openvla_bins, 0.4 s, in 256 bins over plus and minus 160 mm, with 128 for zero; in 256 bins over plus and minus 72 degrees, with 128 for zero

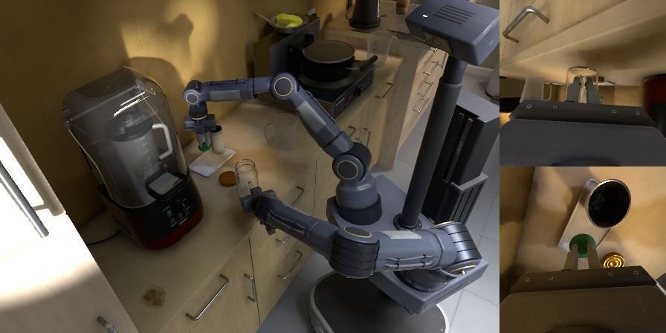R -176 -89 1429, 8 75 65, 100 -4 -7, 16. L 9 106 1271, -20 -7 98, -95 25 -17, 12. Base. Camera 957, -8 -75 -66

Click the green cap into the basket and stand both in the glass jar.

131 84 107 126 112 113 0 128 128 128 128 128 128 0 128 128 128
